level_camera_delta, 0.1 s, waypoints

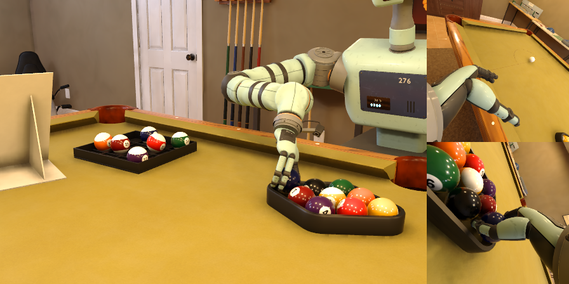R 140 332 875, -27 96 -9, -12 -13 -98, 25, tips 57 26 95, 18 71 105, 3 55 106. L 797 107 824, -81 47 -35, -54 -35 76, 81, tips 13 10 103, 18 -89 104, 3 -89 105. Base. Camera 379, 0 27 96, 100 0 0

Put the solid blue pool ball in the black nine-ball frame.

R500502500500500500485t495507500i500496500m501498499 L500500501500500500500 B500500500
